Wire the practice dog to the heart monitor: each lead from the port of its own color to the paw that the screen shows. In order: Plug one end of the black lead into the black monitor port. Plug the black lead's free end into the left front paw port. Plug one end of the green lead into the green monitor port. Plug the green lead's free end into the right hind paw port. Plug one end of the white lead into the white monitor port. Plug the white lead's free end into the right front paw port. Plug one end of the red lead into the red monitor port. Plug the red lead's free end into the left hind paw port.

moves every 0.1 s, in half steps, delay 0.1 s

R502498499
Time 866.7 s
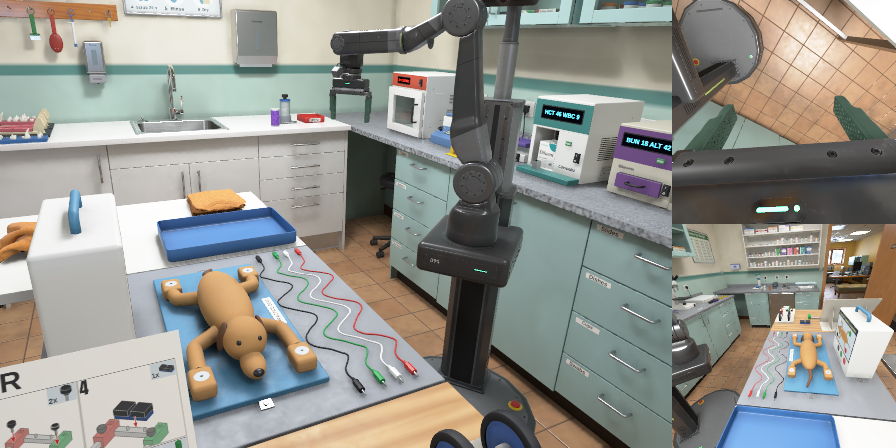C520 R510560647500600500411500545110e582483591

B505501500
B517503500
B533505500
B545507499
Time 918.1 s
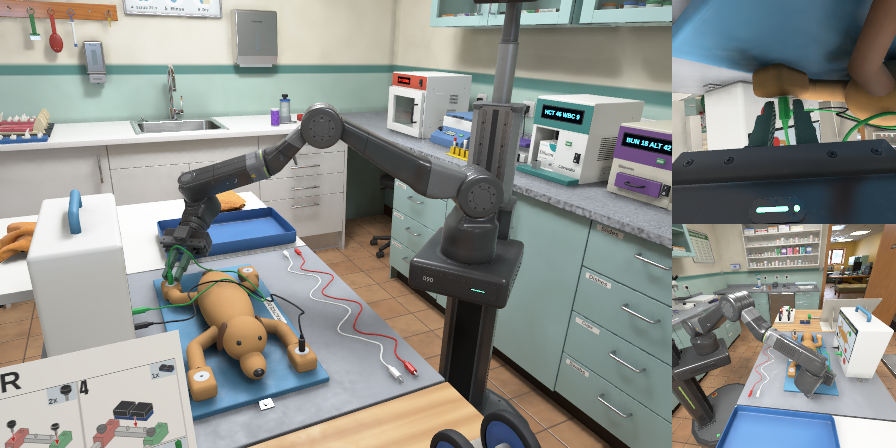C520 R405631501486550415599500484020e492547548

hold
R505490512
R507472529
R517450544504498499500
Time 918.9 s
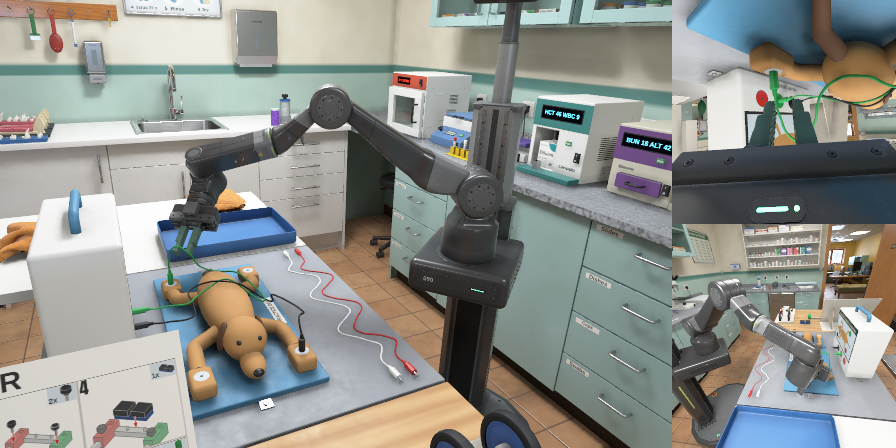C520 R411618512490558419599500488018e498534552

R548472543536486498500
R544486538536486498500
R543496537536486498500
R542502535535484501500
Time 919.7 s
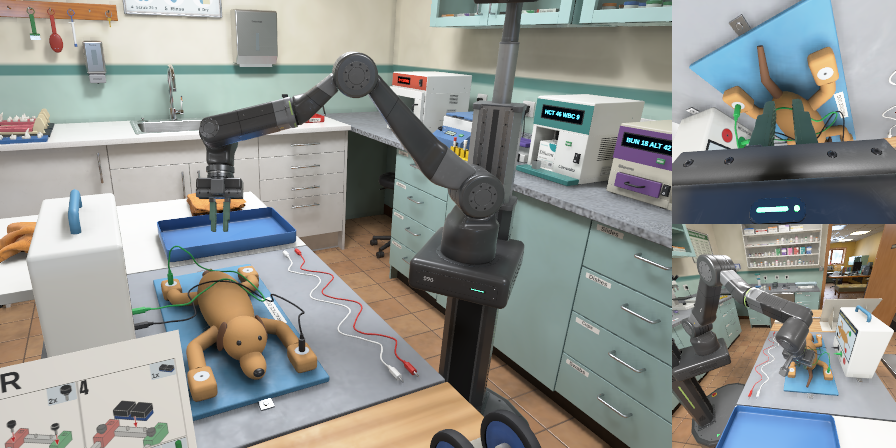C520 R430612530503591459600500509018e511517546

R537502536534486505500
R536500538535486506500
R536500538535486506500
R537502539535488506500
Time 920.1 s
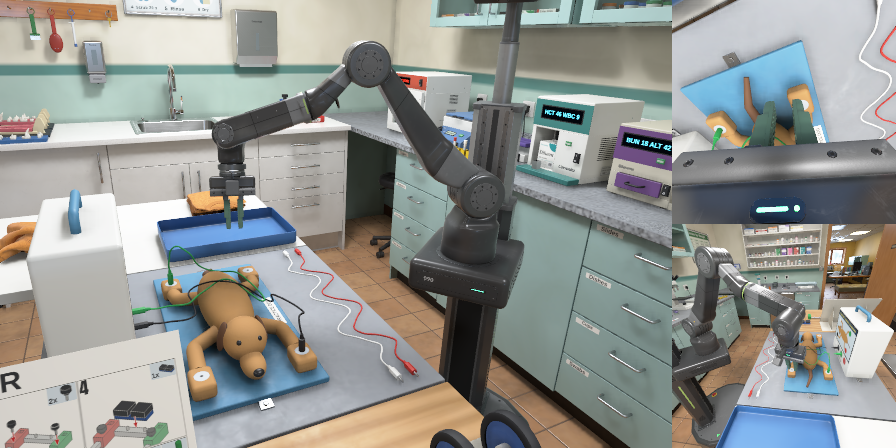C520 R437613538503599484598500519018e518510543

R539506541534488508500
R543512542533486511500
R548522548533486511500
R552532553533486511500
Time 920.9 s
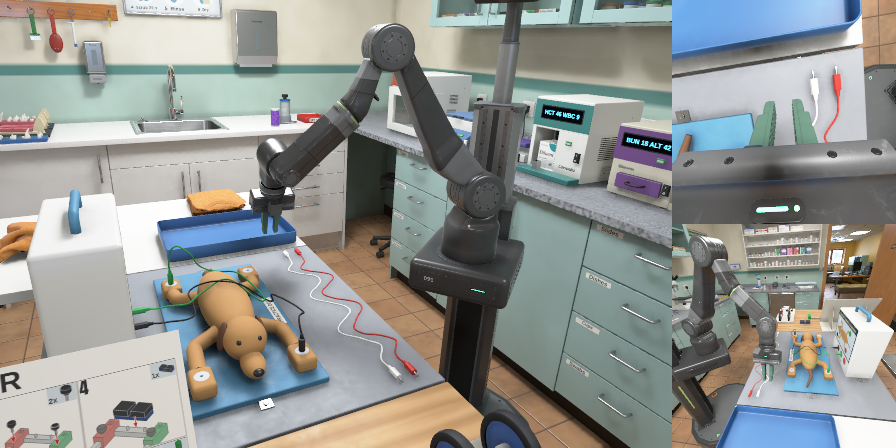C520 R457624559486593533592500538018e528502539

R538534533518492508500
R524518521512496505500
R511506509
hold
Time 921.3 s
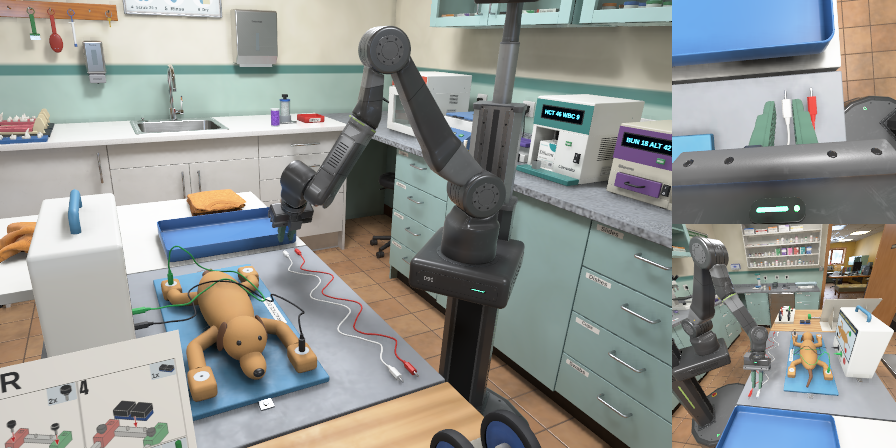C520 R466632567478587545590500544018e526503540

hold
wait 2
R500500500
hold
R501500499
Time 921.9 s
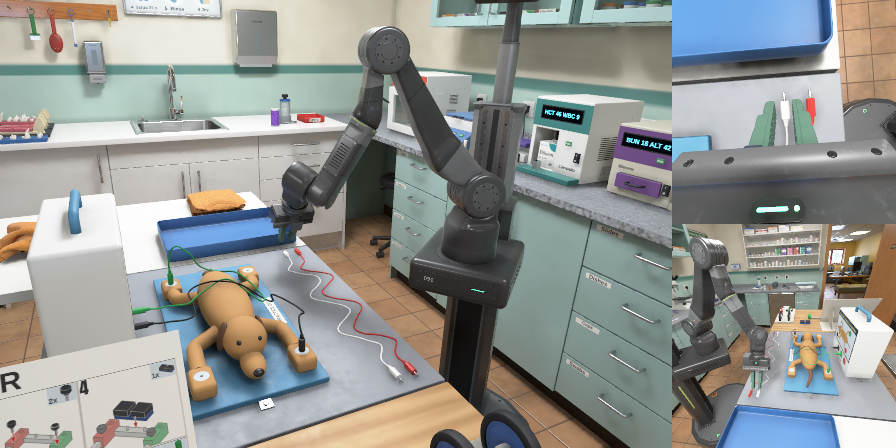C520 R465632567478587545590500544018e526504540

hold
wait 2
R503516500
R503532500
R501538501
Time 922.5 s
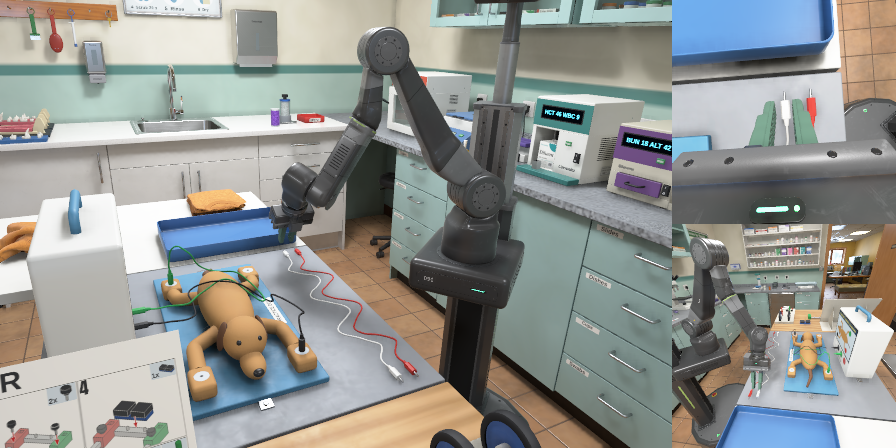C520 R466634567478587545590499544018e523506540

R503536500
R503532500
R501524499
R503514500
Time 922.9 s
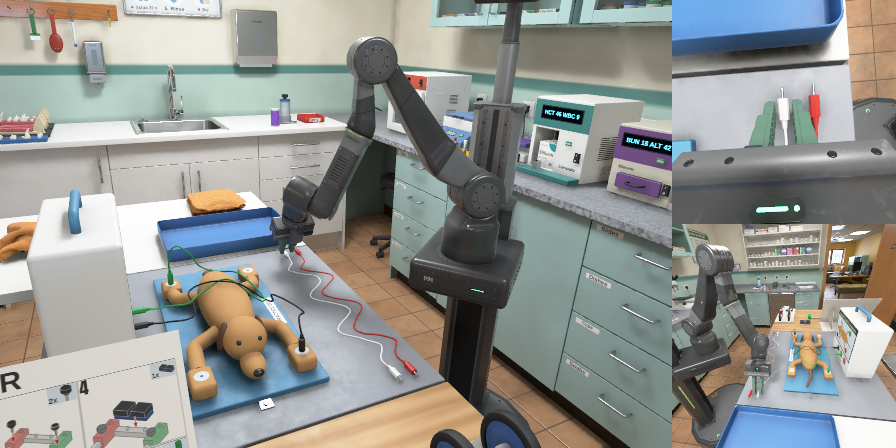C520 R466642567478587545590499544018e518510540

hold
hold
R500498500499500501482
hold
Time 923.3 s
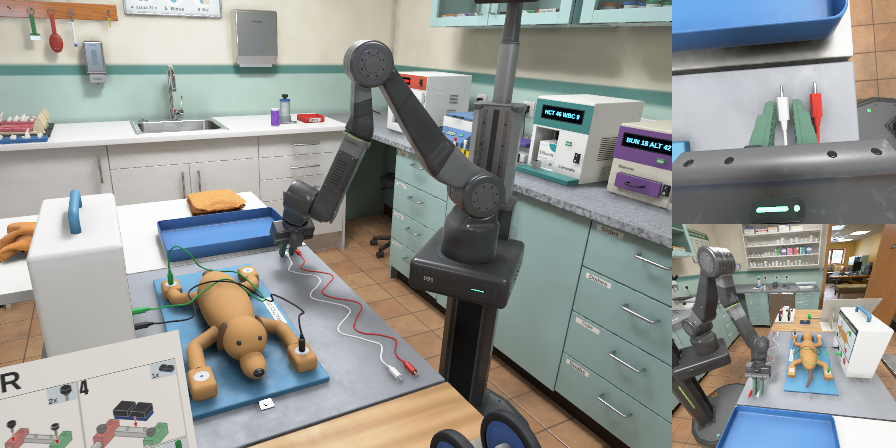C520 R466643567478587545590500544018e518511540

hold
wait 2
R503498500
hold
hold
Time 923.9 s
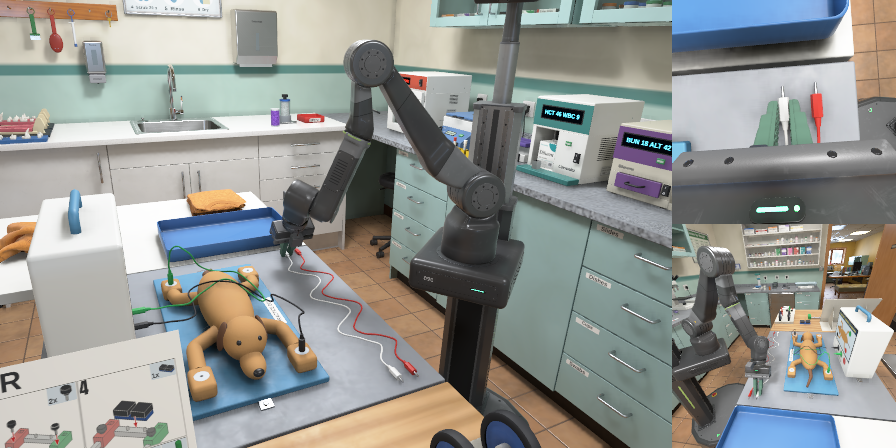C520 R466643567478587544590500544011e518511540

hold
R500474500500496500500
R499446496500488500500
R496432471500478500500
R492432443501470501500
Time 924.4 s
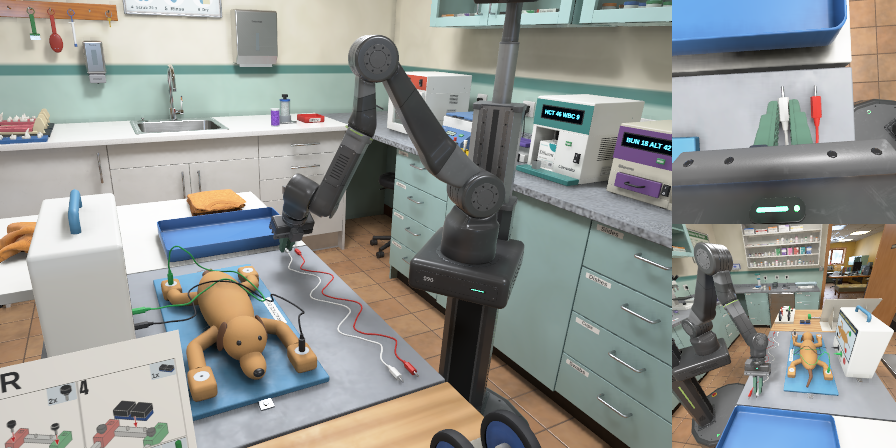C520 R465638566476587543588500548011e522507541

R487444418501468501500
R483458403500468500500
R482468395499466499500
R482468395500466500500
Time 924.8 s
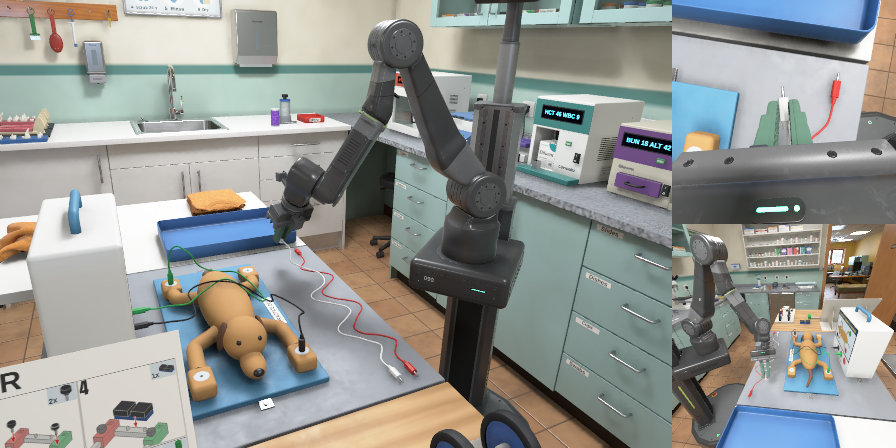C520 R462626550466586537574500567011e533500535

R482468395500468500500
R481472394500468500500
R480476395500466500500
R478478397500466500500
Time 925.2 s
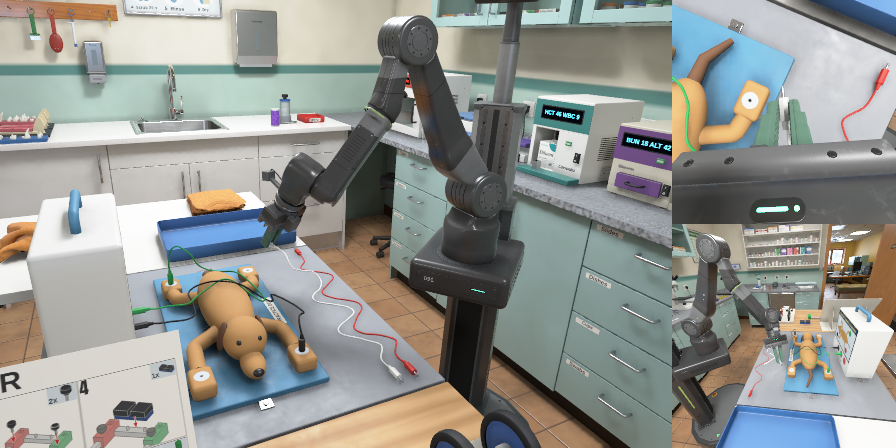C520 R457619527458587528555500583011e538499526

R475480396499466501500
R473484393497466500500
R471488395499468499500
R470492396500468500500
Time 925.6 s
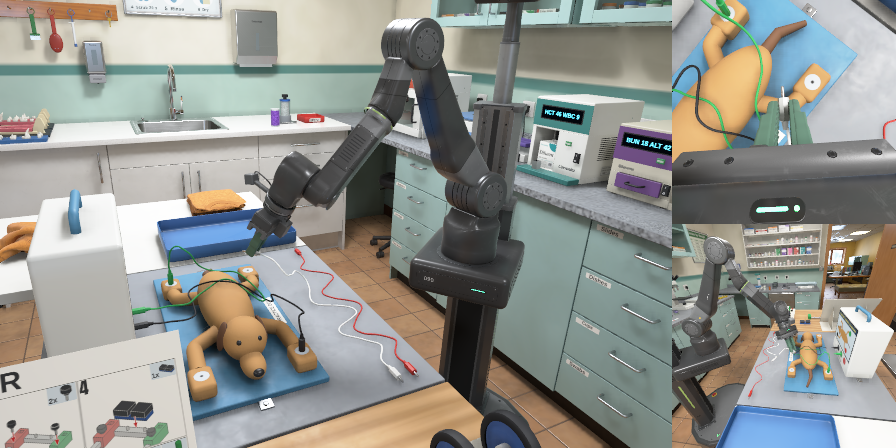C520 R451615504453587516532500595011e539500519

R467496396499466501500
R465496397499466501500
R465498397500468500500
R465500397500468500500
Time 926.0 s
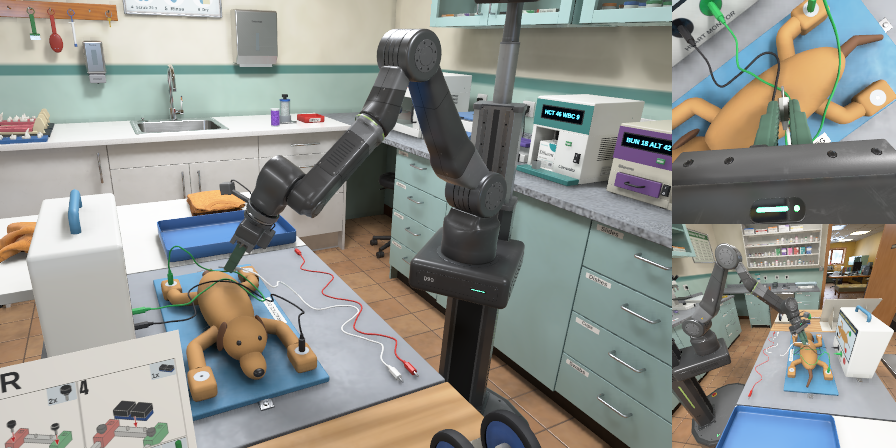C520 R443615481450587504507500600011e536506510

R464502399499466501500
R462506400499466501500
R458518404499466501500
R454530412500468500500
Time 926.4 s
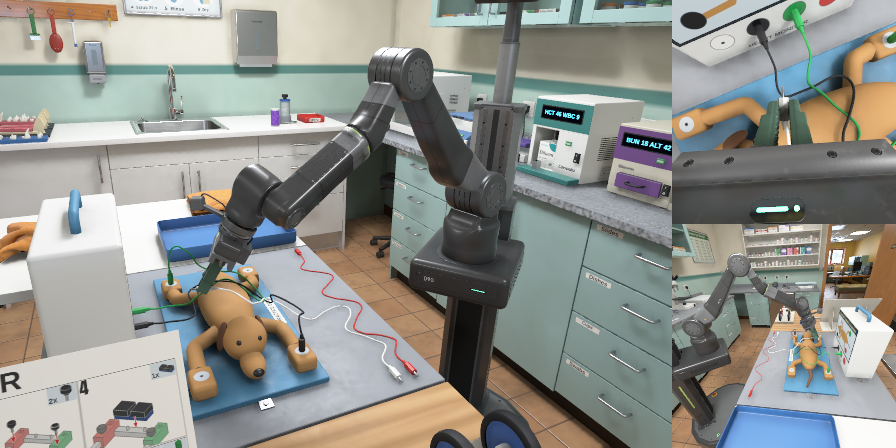C520 R434616455451587490479500598011e529519499

R451544429500472500500
R452552446499474501500
R462546467499480501500
R476532481499488501500
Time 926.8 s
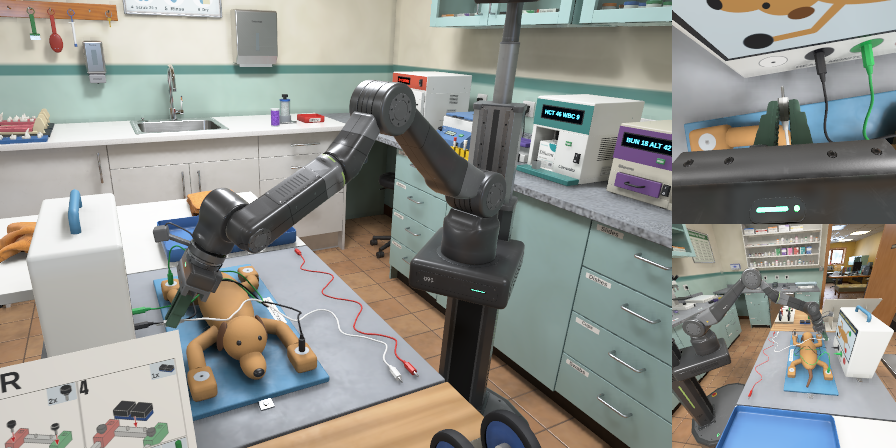C520 R424625442454587481461500592011e522531493

R488514492
hold
R503498500500500500500
R504498502
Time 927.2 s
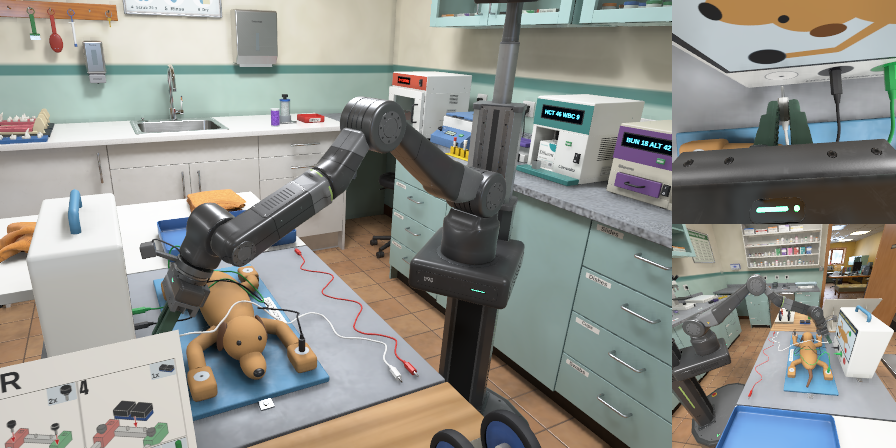C520 R420630439455587478456500590011e519537491

R501498501
R497496500
R493498495
R489498494
R489498494
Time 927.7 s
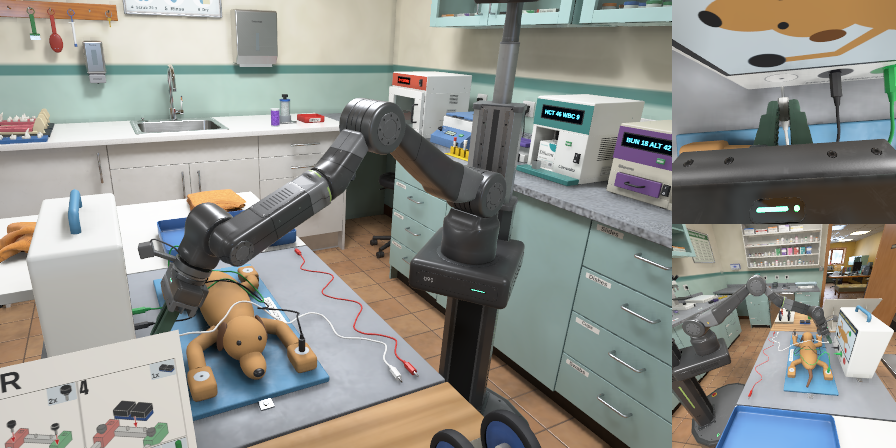C520 R419630438455587478456500590011e518538491

R490498495
R489498494
R486498493
R485498492
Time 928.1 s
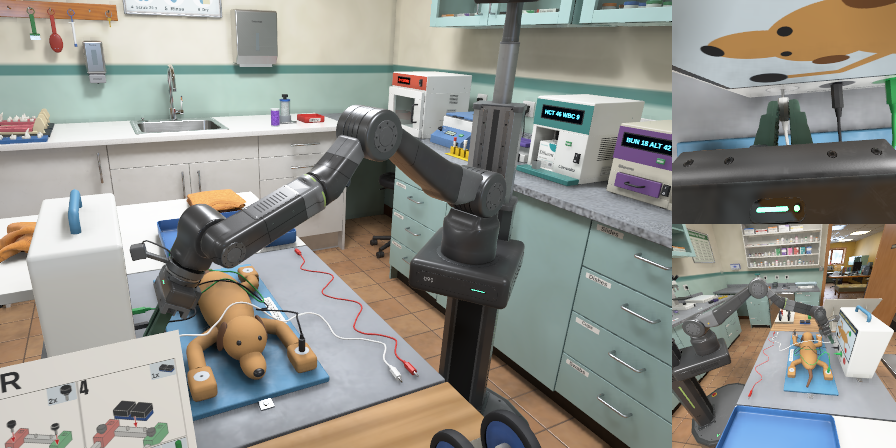C520 R416630437455587478456500590011e517542490

R485498492
R485500492
R489500494
hold
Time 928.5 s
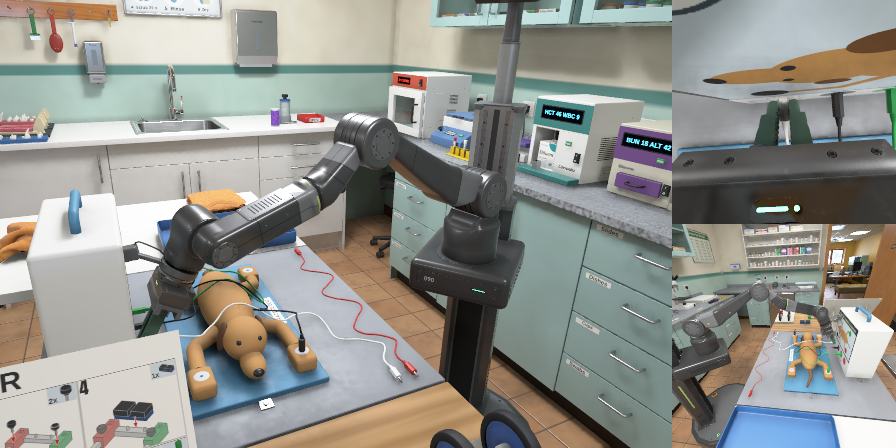C520 R414630436456588479456500590011e515545490

R493498495
R499498499
R501498501
R504498502
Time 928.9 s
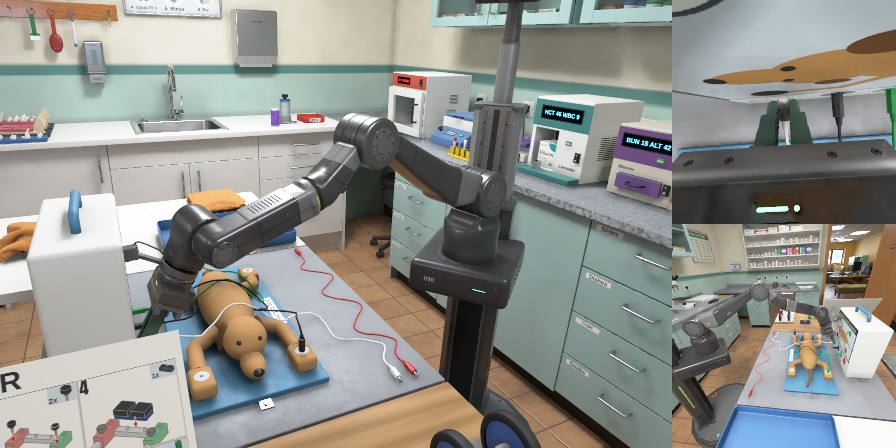C520 R414630436456587479456500590011e515545490

hold
hold
R504496502500500500510
R504496502500500500507
hold
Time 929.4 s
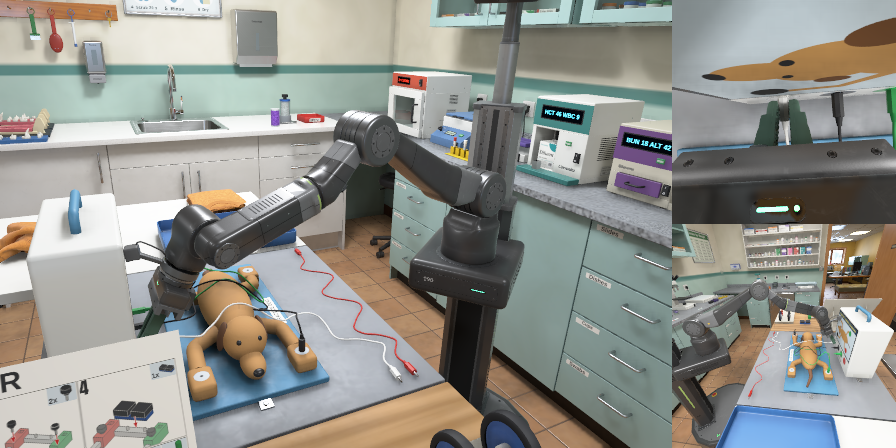C520 R414630436455587478456500590011e516544490

hold
hold
hold
R504496502
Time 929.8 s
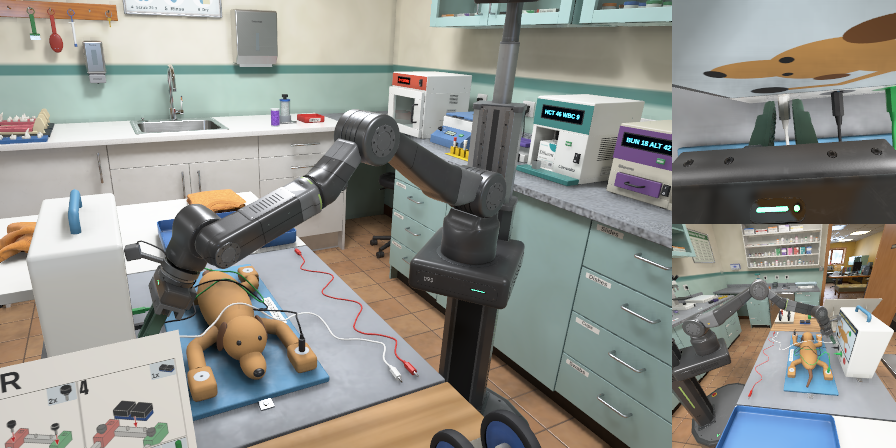C520 R415630436455587478456500590018e516543490

R512478505
R525456510
R547438511499490501500
R568434507500480500500
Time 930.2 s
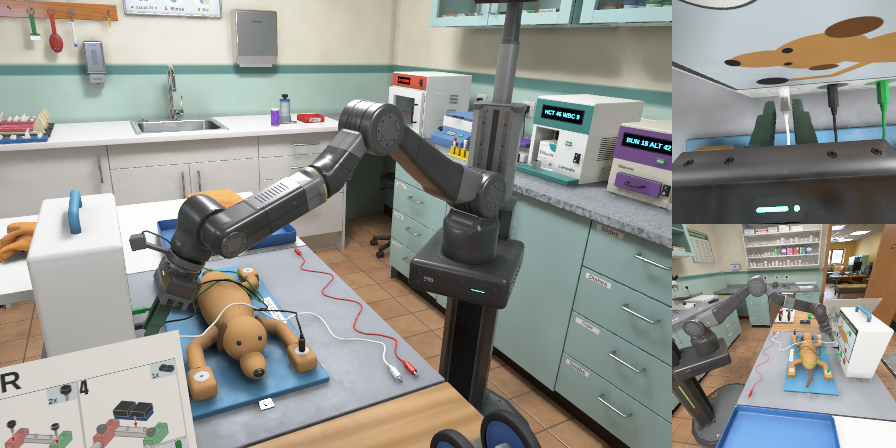C520 R420622438456586477454500589018e520534493

R582442502500472500500
R588458497500466500500
R591474497500464500500
R595486496500464500500
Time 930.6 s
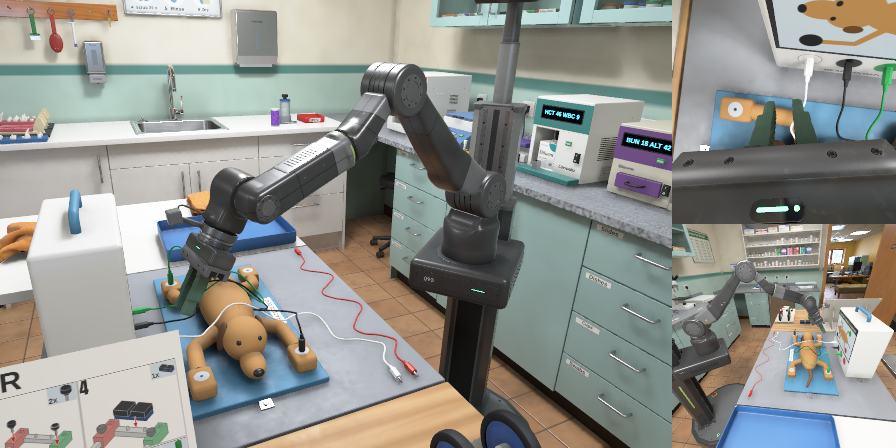C520 R438613437462586467434500575018e531518498

R597492497501464499500
R598496499501464499500
R598498496500464500500
R599498498500464500500
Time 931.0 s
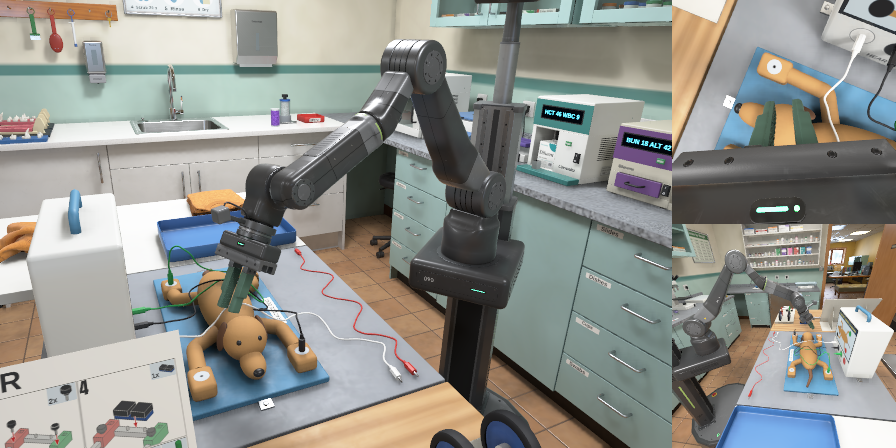C520 R459612436472586458416499555018e540508502

R598498499501464499500
R598498499500464497500
R598500499499464499500
R598502499500464500500
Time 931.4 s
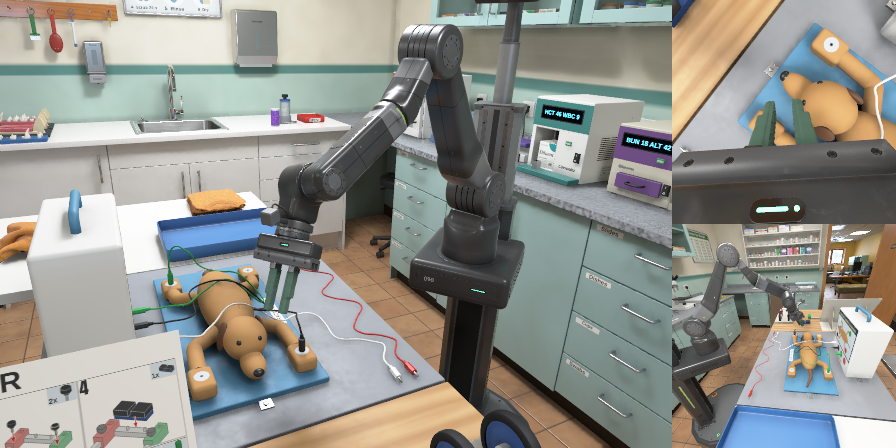C520 R477612436483586453406500533018e546503505

R598508499500464500500
R595516499501464499500
R594524500501464499500
R594532500500464500500
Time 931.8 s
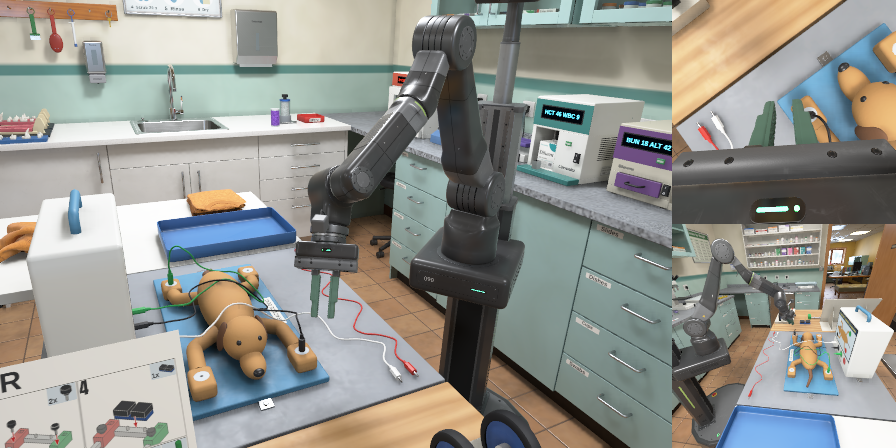C520 R498615435496587450400499507018e553499506

R595542502499464499500
R592548501499464499500
R588550503500466500500
R581548504500468500500
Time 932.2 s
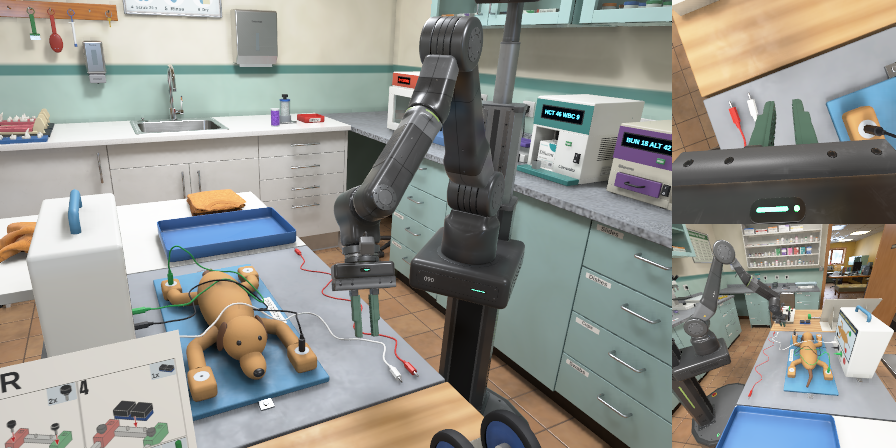C520 R518625435510586451402499480018e556499503

R562536504500476500500
R542524503501484499500
R520510501
R507502502
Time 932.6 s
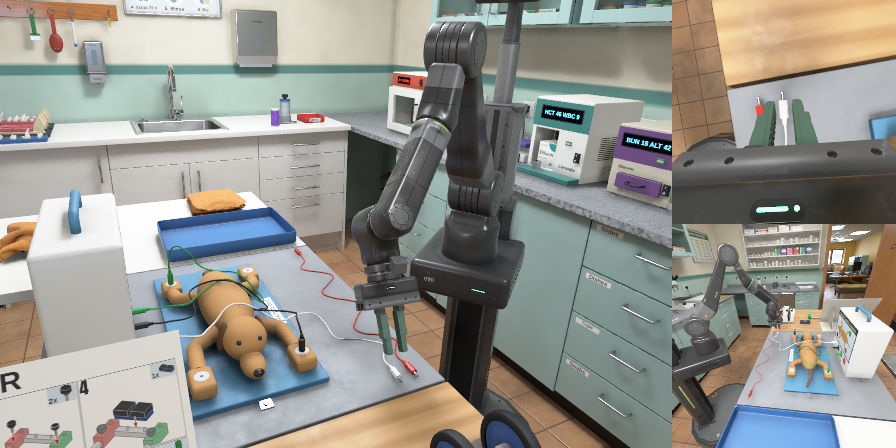C520 R530632435518587454407500464018e557502498

hold
hold
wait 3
R499500501
hold
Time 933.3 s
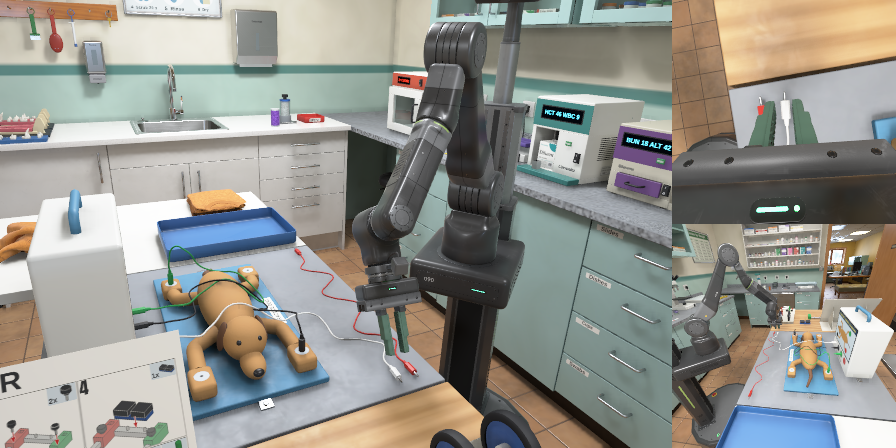C520 R531632435518587453407500465018e557502498

hold
hold
R503514503
R503530503
R501538501
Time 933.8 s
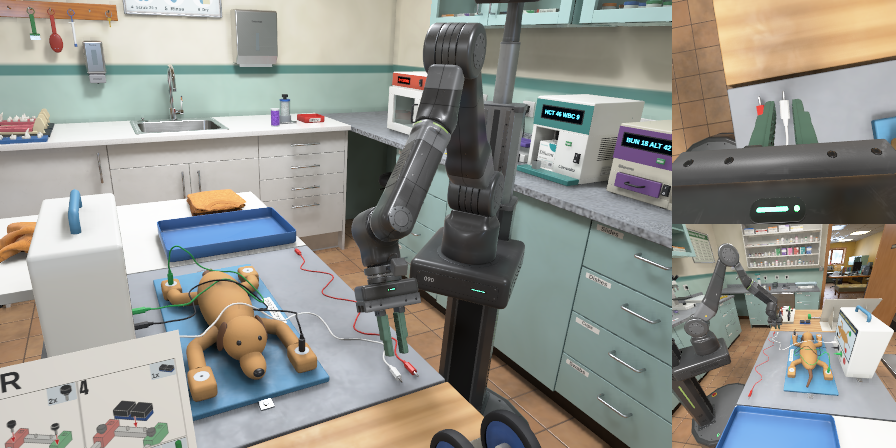C520 R531634435518587453406500465018e555504496

R500536500
R501530501
R501524501
hold
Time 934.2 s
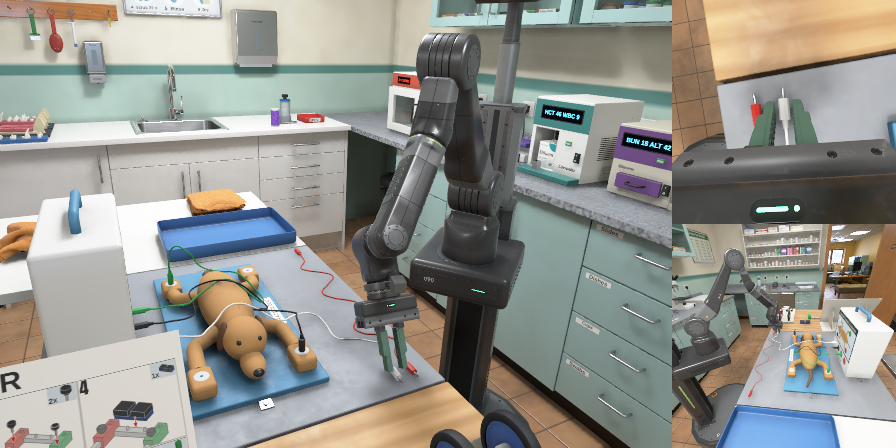C520 R531642435518587454407500464018e552508492

R500502503
hold
R501498501500500500482
hold
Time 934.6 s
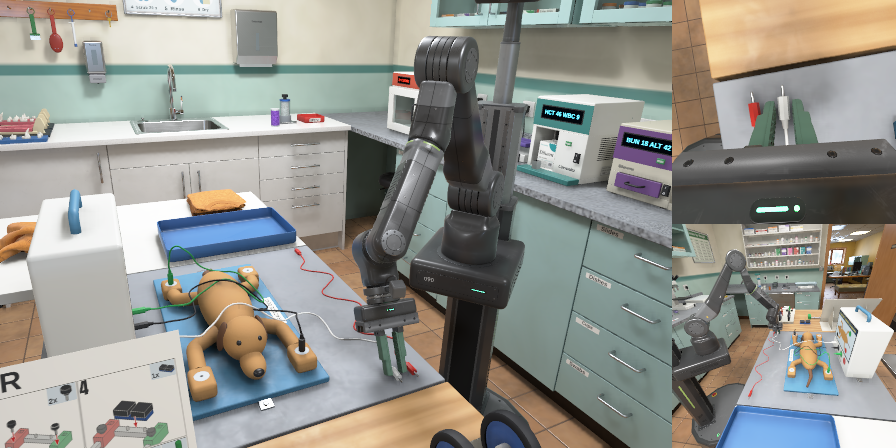C520 R530643435518587454406500465018e552508492

hold
hold
hold
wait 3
R500476503505498503500
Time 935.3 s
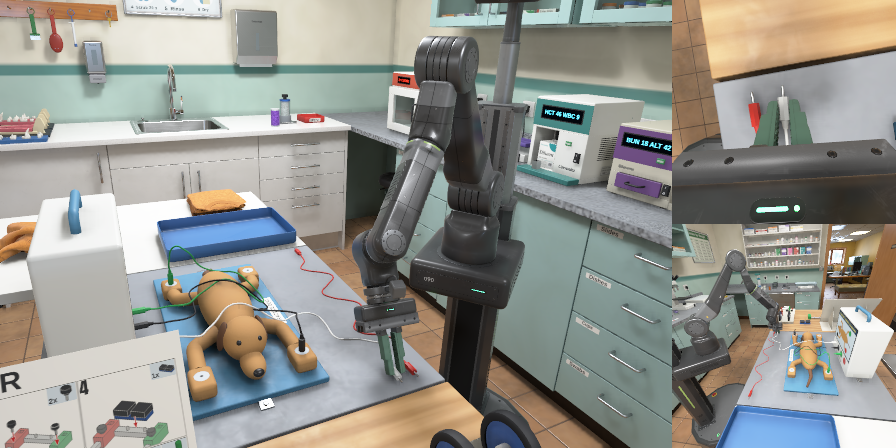C520 R530643435518587454406500465011e552508492

R498452504511494506500
R485438508518490508500
R465438512526488512500
R444448515529486515500
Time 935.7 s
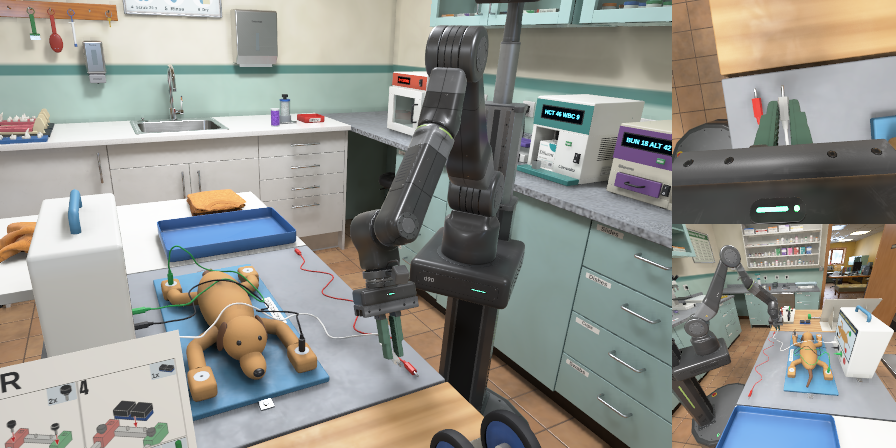C520 R528633436516592464409500459011e557504495

R430462517530486516500
R421470519530486516500
R421472519529486517500
R421472519527486519500
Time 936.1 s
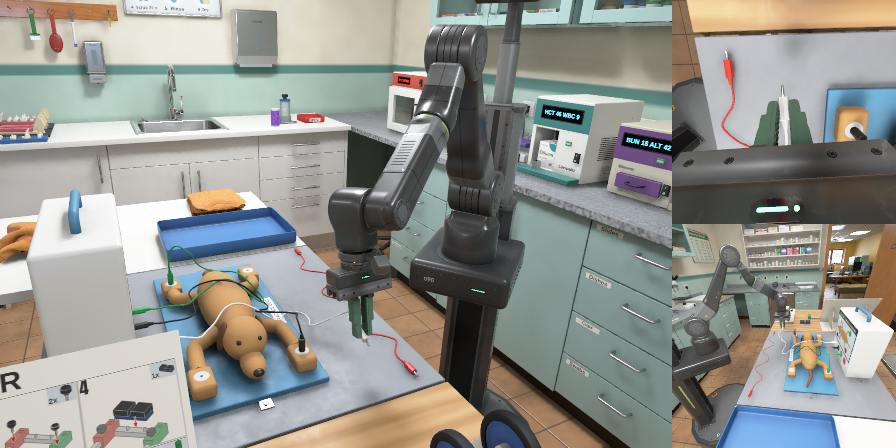C520 R510624441506599489414500448011e556504496

R422470518527486519500
R422470518527486519500
R421470516527484522500
R420472512527484522500
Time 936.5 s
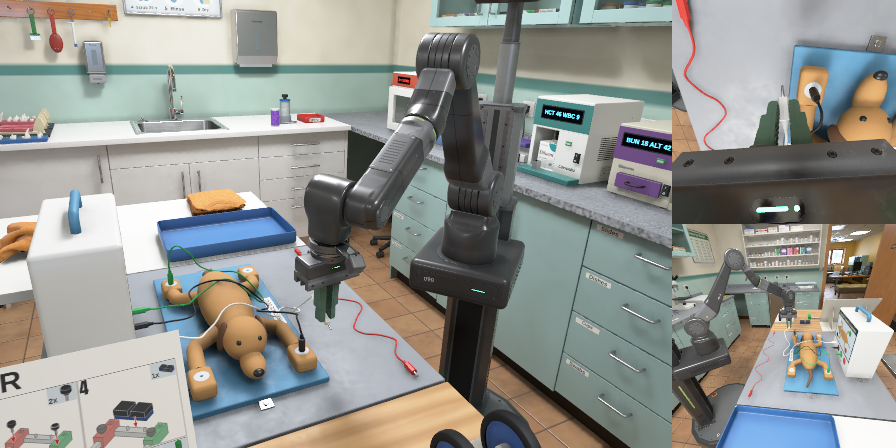C520 R492617444492599510421500439011e552508492

R423474507524486521500
R426478498524486521500
R428482491524486524500
R433488482524486524500
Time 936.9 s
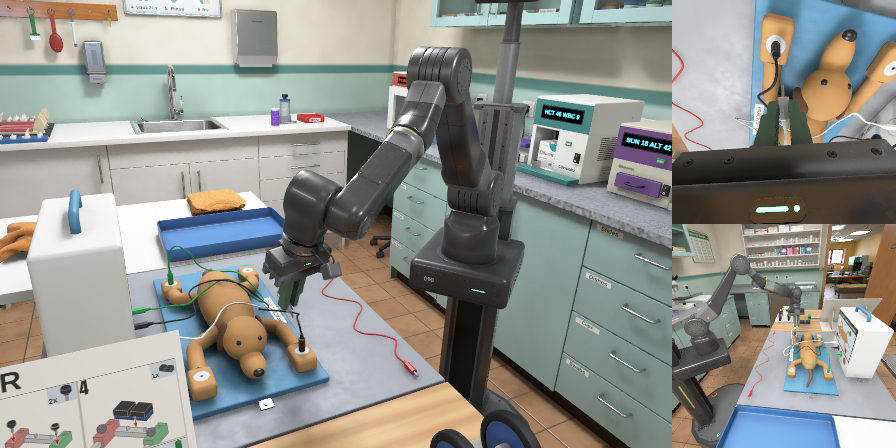C520 R476613444475593527428500431011e547515486

R436492473523484525500
R438496464523484525500
R440500457521486527500
R444504448518486527500
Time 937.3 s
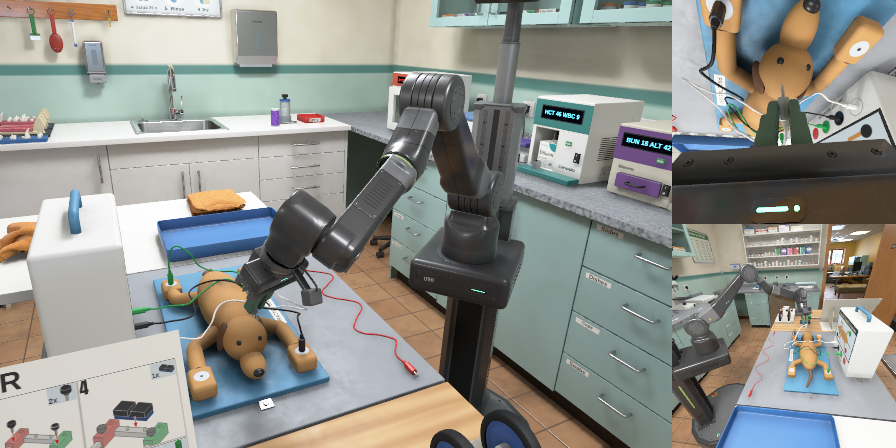C520 R463612438458583537435501424011e544524480

R446508441518484527500
R447510440520484528500
R450514443520484528500
R459530456515486526500
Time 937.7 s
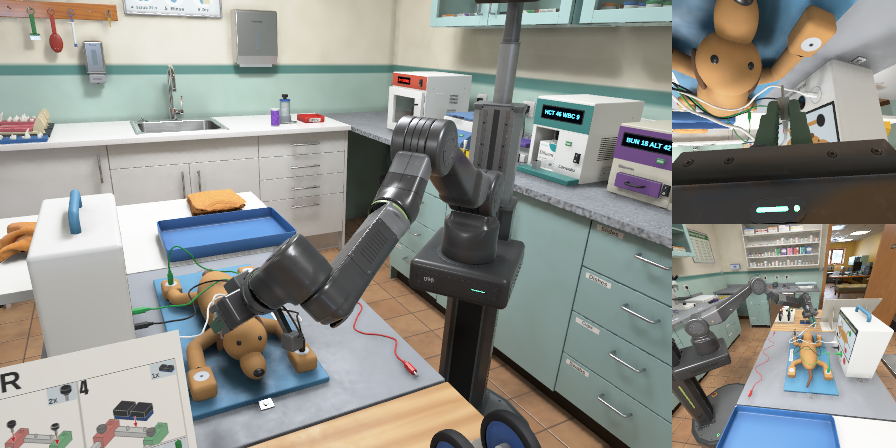C520 R449614423436564543445500417011e540548467

R472546471514488525500
R487548485512490519500
R496538496505492512500
R500520503502496506500
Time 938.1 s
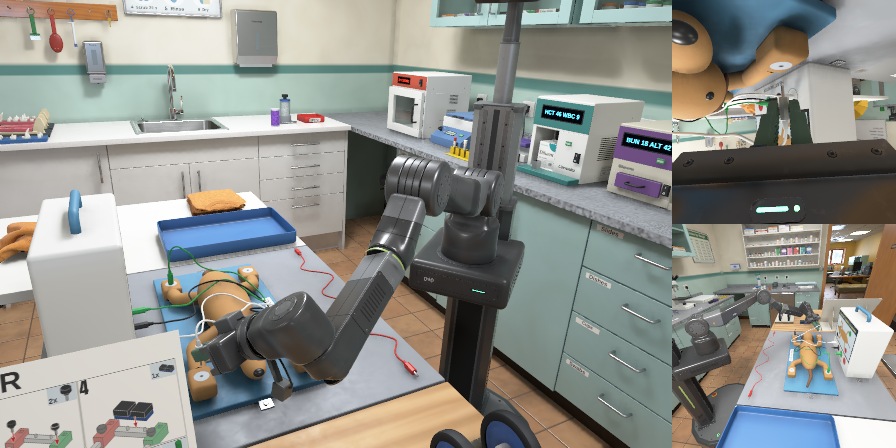C520 R445623419425551543450500413011e539560463

hold
hold
hold
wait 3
R503496503
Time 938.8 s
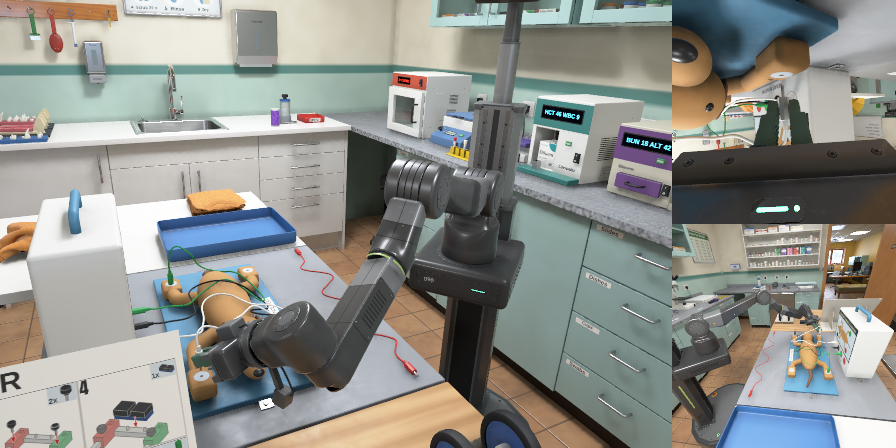C520 R445625419424550542451500413011e539561463

hold
hold
hold
R503506500
R503514500
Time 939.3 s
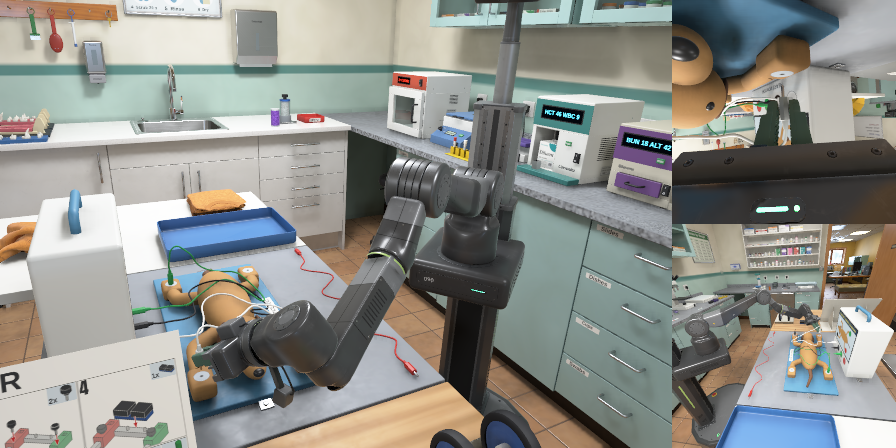C520 R445625419424550542451500413011e539561463

R500516500
R500512500
R501512501
R503514503
